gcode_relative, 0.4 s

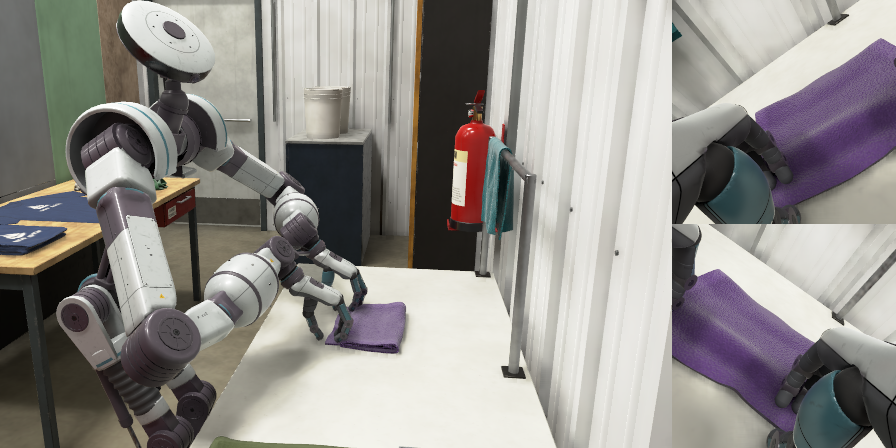R 512 -58 821, 9 0 -100, 100 2 9, 27, tips 22 37 151, 30 82 153, 6 86 153. L 527 139 821, 8 0 -100, -100 -2 -8, 27, tips 22 -37 151, 30 -82 153, 6 -86 153. Base. Camera 739 -1475 1502, -14 96 -26, 99 15 0

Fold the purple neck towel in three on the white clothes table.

T1 G91 G1 X4.7 Y0.6 Z0.5 A0.2 B-1.2 C0.1 S0.0
T1 M100 (thumb) 1.6 17.2 -6.0
T1 M100 (index) -0.9 -13.8 -3.6
T1 M100 (middle) 0.5 -9.9 -2.1
T2 G91 G1 X4.6 Y-0.4 Z-0.1 A-0.1 B-1.3 C-0.1 S0.0
T2 M100 (thumb) 1.3 -16.7 -5.6
T2 M100 (index) 0.0 13.9 -3.8
T2 M100 (middle) 0.1 10.1 -1.9
